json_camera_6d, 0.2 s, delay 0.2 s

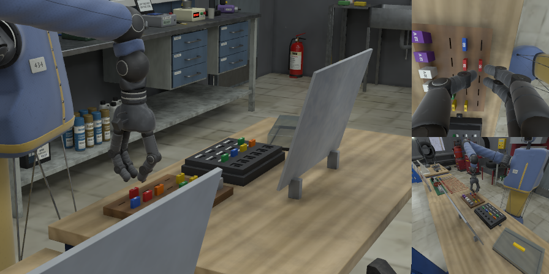R -171 86 1674, 0 96 29, -87 -15 48, 12, tips 0 -18 176, 15 17 178, -15 17 178. Base. Camera 624, 1 -96 -27
{"arm": {"position": [-0.171, 0.086, 1.674], "rotation": [-0.501, 0.245, -0.830, -0.865, -0.147, 0.479], "gripper": 0.012, "thumb": [0.000, -0.018, 0.176], "index": [0.015, 0.017, 0.178], "middle": [-0.015, 0.017, 0.178]}, "base": [0.000, 0.000, 0.000]}

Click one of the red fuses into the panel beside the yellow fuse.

{"arm": {"position": [-0.176, 0.116, 1.673], "rotation": [-0.501, 0.232, -0.834, -0.866, -0.148, 0.478], "gripper": 0.013, "thumb": [0.000, -0.018, 0.177], "index": [0.015, 0.016, 0.178], "middle": [-0.015, 0.016, 0.178]}, "base": [0.000, 0.000, -0.001]}
